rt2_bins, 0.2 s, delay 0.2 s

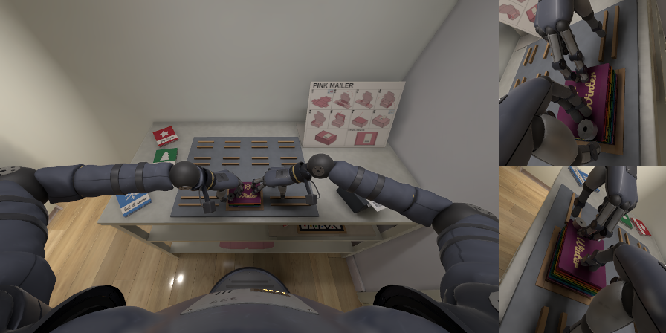R 430 -71 60, 3 15 -99, 17 97 15, 96, tips 16 -9 124, 24 102 126, 6 102 125, -10 40 66, -21 39 59. L 412 68 70, 0 0 -100, -52 85 0, 34, tips 15 -22 125, 23 -71 125, 7 -71 125, -10 -40 66, -21 -39 59. Base. Head 0 52. Camera 125 0 615, 61 0 -79, 0 -100 0

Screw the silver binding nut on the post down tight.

0 128 128 128 128 128 128 4 128 128 128 128 128 128 128 128 128 128 128 128 128 128 128 127 127 128 128 127 188 191 128 127 127 128 129 128 128 129 128 128 128 128 128 128 127 128 128 128 128 128
